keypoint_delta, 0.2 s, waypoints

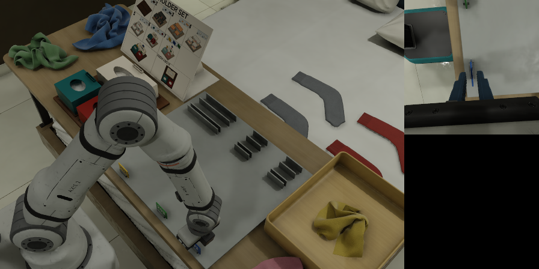R -17 1079 528, -12 98 13, 75 0 67, 19. Camera 1145, 0 76 65, 100 0 0

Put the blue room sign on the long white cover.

R500517500500500500500500500
